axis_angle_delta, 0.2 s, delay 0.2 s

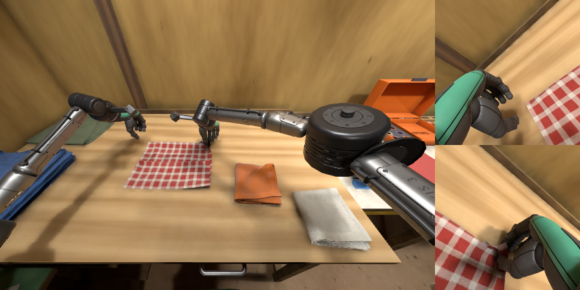R 665 51 843, -2 0 -100, 100 -6 -2, 15, tips 15 32 124, 21 63 125, 4 62 125, -12 60 122, -28 62 109. L 654 327 899, 9 0 -100, -99 10 -9, 30, tips 15 -24 124, 21 -69 125, 4 -70 125, -13 -70 122, -28 -72 109. Base. Head 0 32. Camera 165 0 1261, 75 0 -66, 0 -100 0

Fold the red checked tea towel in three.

right position: -0.4 0.0 0.0; gripper: 0.4; thumb: 0.0 0.5 0.0; index: 0.0 -0.8 0.0; middle: 0.0 -0.8 0.0; ring: 0.0 -0.9 0.0; little: 0.0 -0.8 0.0
left position: 0.0 0.0 0.0; thumb: 0.0 0.0 0.0; index: 0.0 0.0 0.0; middle: 0.0 0.0 0.0; ring: 0.0 0.0 0.0; little: 0.0 0.0 0.0
base: 0.0 0.0 0.0
head: -0.1 0.1
